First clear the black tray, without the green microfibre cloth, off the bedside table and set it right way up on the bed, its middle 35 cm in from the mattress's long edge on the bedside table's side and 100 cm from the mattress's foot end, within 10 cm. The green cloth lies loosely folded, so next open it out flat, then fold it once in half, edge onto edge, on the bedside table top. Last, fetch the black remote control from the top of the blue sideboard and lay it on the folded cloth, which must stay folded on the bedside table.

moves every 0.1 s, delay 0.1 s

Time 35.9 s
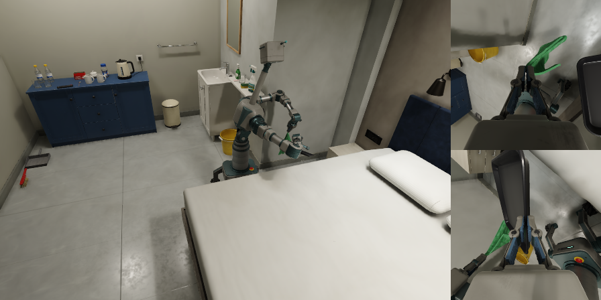C535 R668829721532585541447552433005e623763625 L655818788492588546548544424001e629746835

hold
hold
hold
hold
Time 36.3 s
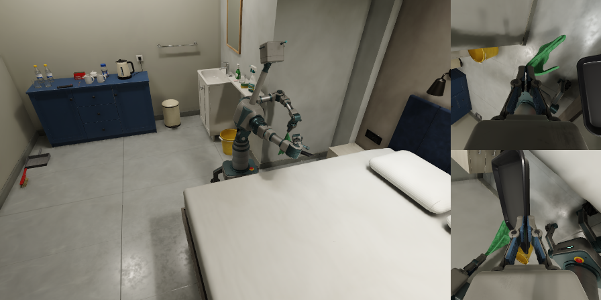C535 R668829721532585541447552433005e623763625 L655818788492588546548544424001e629746835

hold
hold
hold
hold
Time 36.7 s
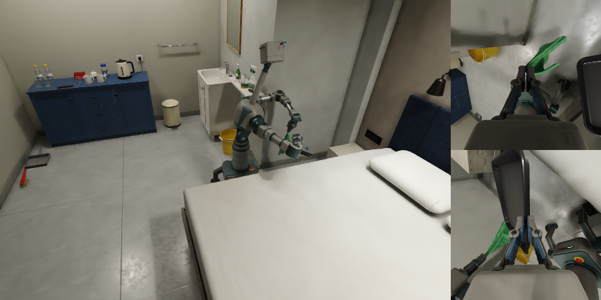C535 R668829721532585541447552433005e623763625 L655818788492588546548544424001e629746835

R500494493501500499500 L501494499498503500500
R502488483 L503489498497506501500
R504480472502499498500 L505486497496508501500
R505476464503499498500 L505485497496509501500
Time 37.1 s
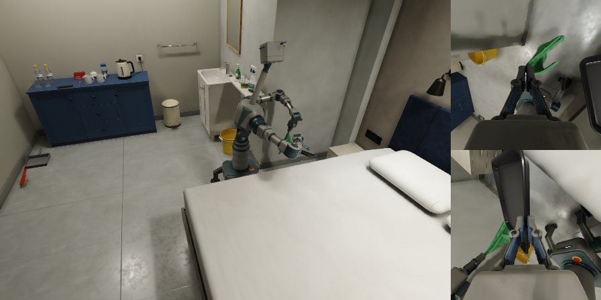C535 R669824714533584543449554433005e616761620 L657814787494590543542541419001e629744836

R506474459504500498500 L505484496495510502500
R506475457503500498500 L506484496495510502500
R506477456503500497500 L506485496496509501500
R505481454503500498500 L506485497496509501500
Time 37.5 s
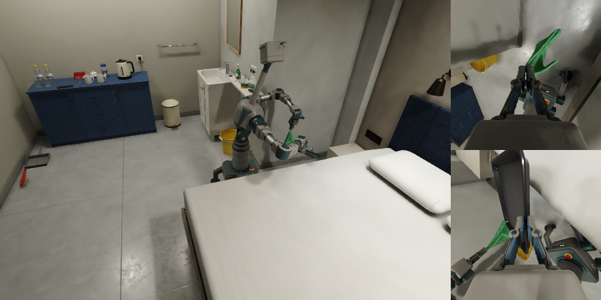C535 R673814695536580547451559436005e598757611 L660808785498593537528537411001e628742837

R503487451503500498500 L506484497495510501500
R502492451502499498500 L506484497495510501500
R501497451 L505484496495509501500
R500501450501500499500e479501496 L506484496495509502500
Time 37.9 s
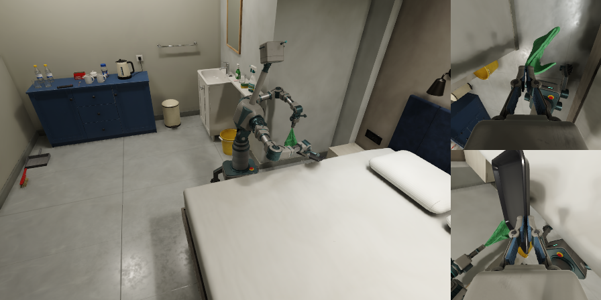C535 R674811672537578550453562438005e583755607 L663802783501595531514530406001e627740839

R500504450e482504497 L506485497495510502500
R500505450501500499500 L506485496495510501500
R499505450501500499500 L505484496496509501500
R499505450501500499500 L505484497496509501500e500494497
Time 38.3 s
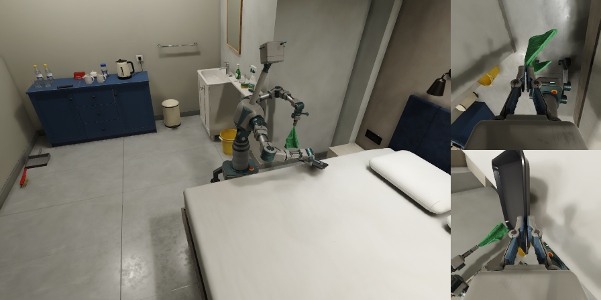C535 R674813649538577551454564439005e575756607 L666795781502597524500524403001e626738840

R499505450 L506484497495510501500
R500505450501501499500 L506484497495510501500
R500506450501501499500 L505485496495509502500
R499506449500500499500 L505485496495509502500
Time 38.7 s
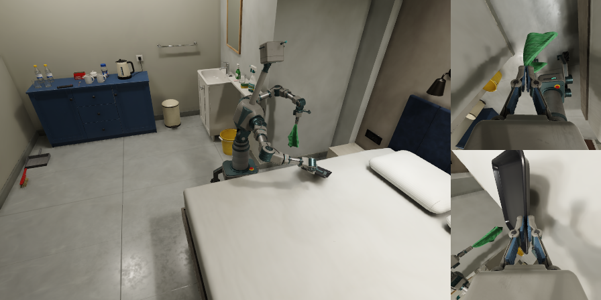C535 R674817626539575553454566440005e574756607 L669789779503599516485516402001e625736841

R499505449500500499500 L505485496495510501500
R500504450501500499500 L505484497496510501500
R500505450 L505484497496509501500
R500509453 L506484496495509501500
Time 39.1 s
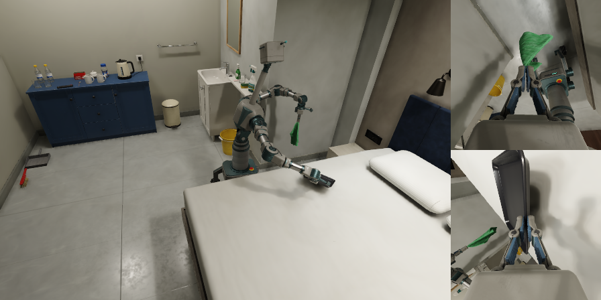C535 R674820603539574554455567441005e581757607 L671783777502600509471509405001e625735840

R500518465496501502500 L506484496495509501500
R499527479493501504500 L505484497495509501500
R499528491492500505500 L504486498496509501500
R498525498491500507500 L503488498497507501500
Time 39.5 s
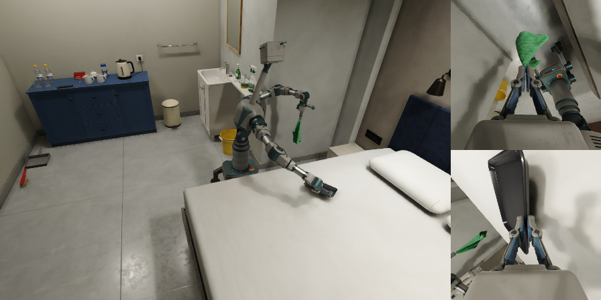C535 R674831592537580548452560436005e591759609 L674777776501600502457502410001e626734839

R498518501491500507500 L501493499498504500500
R499510502491500506500 L500496500
R498506501492500506500
R498504501493500506500 L499498501500500500500
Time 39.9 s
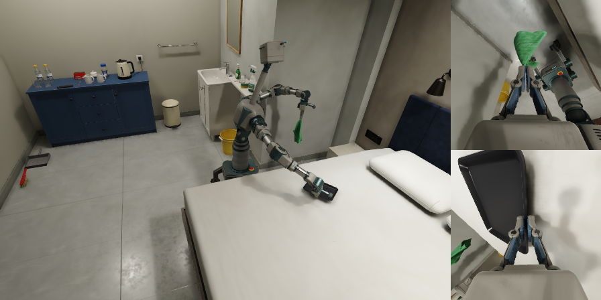C535 R674837591529588537447547429005e593759610 L675775775501600500454500411001e626734839

R498504500493500506500
R498503500492500506500
R498503500492500506500
R498502500494500505500
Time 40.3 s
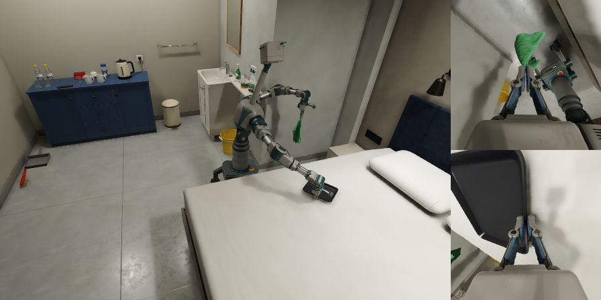C535 R674840591521594527443534425006e594759610 L675775775500600500454500411001e626734839

R499500501497500503500
R499499501
hold
hold
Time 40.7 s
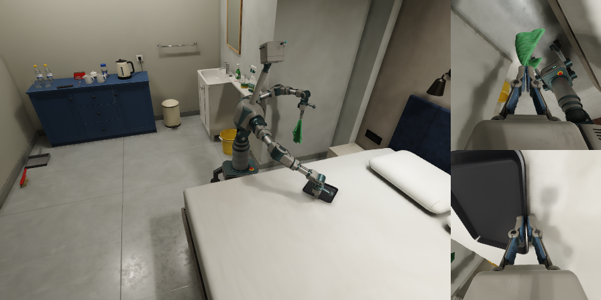C535 R674841591519595525443531424006e595759610 L675775775500600500454500411001e626734839

hold
hold
R498497501 L498499501
hold
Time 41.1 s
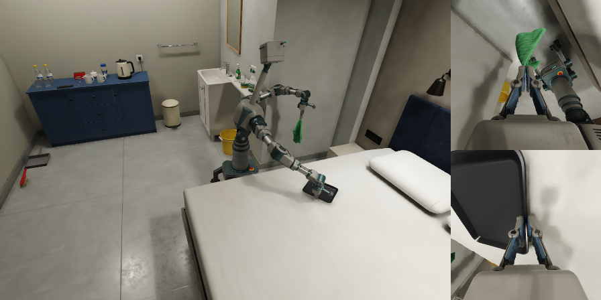C535 R673841591519595525443531424006e594759610 L675775775500600500454500411001e626734839

hold
hold
hold
hold
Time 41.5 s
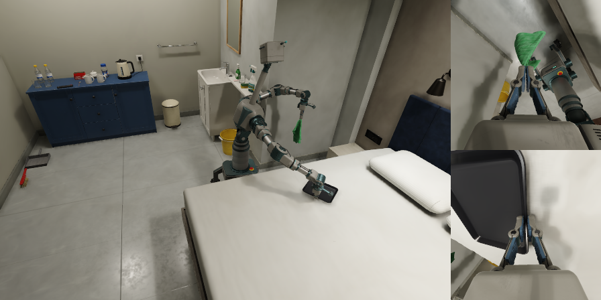C535 R673841591519595525443531424006e594759610 L675775775500600500454500411001e626734839

hold
hold
hold
hold
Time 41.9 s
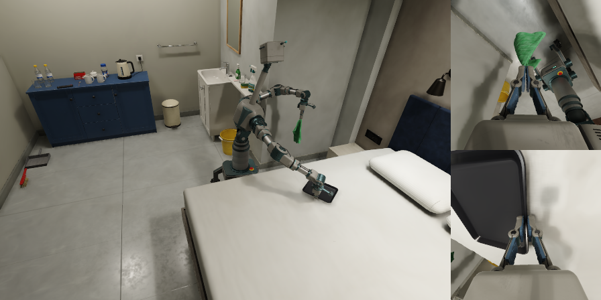C535 R673841591519595525443531424006e594759610 L675775775500600500454500411001e626734839

hold
hold
hold
hold
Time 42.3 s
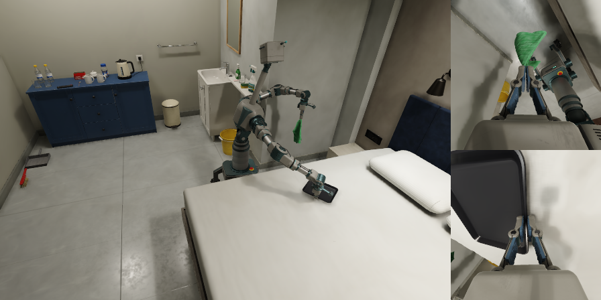C535 R673841591519595525443531424006e594759610 L675775775500600500454500411001e626734839

hold
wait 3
R499500501
R499502502500500500512
hold
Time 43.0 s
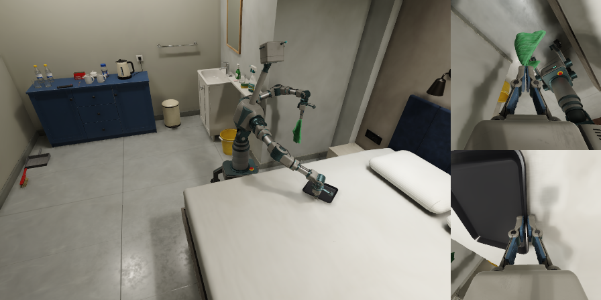C535 R673841591519595525443532424007e594759610 L675775775500600500454500411001e626734839

hold
hold
R499498500500500500518
hold
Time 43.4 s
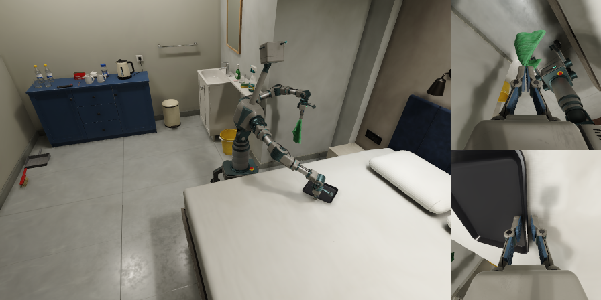C535 R674841592519595525443532424025e595759610 L675775775500600500454500411001e626734839

hold
hold
hold
hold
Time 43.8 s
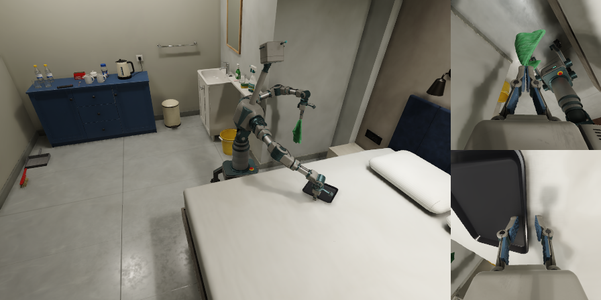C535 R673841591519595525443531424035e595759610 L675775775500600500454500411001e626734839

R498497501
R498489500
R497478498
R496467498
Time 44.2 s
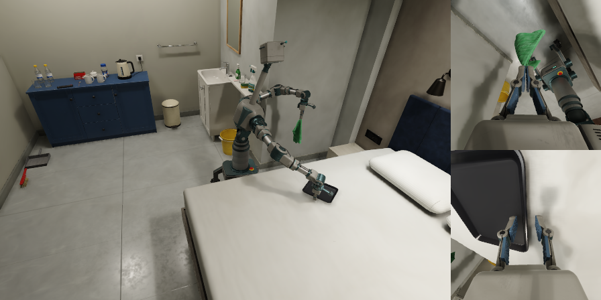C535 R673837591519595525443531424036e593758610 L675775775500600500454500411001e626734839

R495460499499500500500
R494457506499497499500
R494458516500494498500
R494467532500490496500
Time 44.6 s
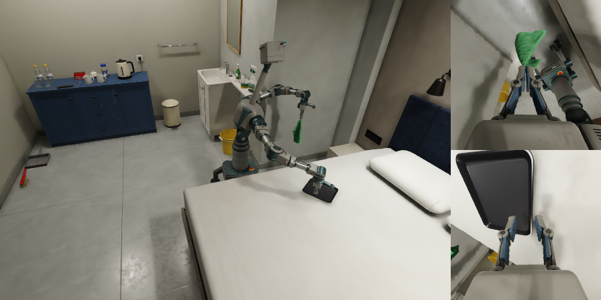C535 R671820593520595525446532422036e585756608 L675775775500600500454500411001e626734839

R494477544500487494500
R494483550500486494500e484503497
R494486553501485494500
R494487553501484494500
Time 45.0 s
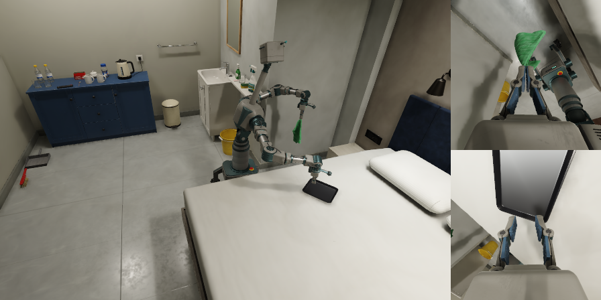C535 R669812613523593528466535412036e575757607 L675775775500600500454500411001e626734839

R494487553501485493500
R494487553501485493500
R493487553501485494500
R494487553501485494500e506502500
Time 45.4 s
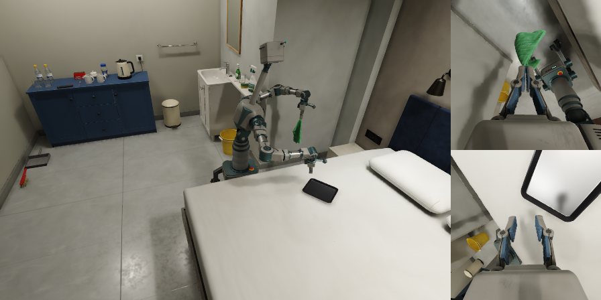C535 R667807636525591533490536407036e572756606 L675775775500600500454500411001e626734839

R494487553501484493500e507504500
R494487553500484493500
R494488553500485493500
R494488554501485493500
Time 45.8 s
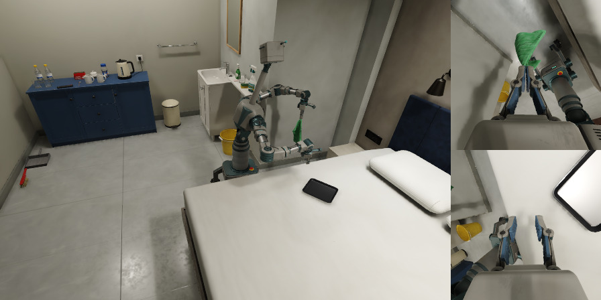C535 R665802659526589538515535407036e576757607 L675775775500600500454500411001e626734839

R494489553501485493500
R493490552501486492500
R493490552501486492497
R494491553501486491500
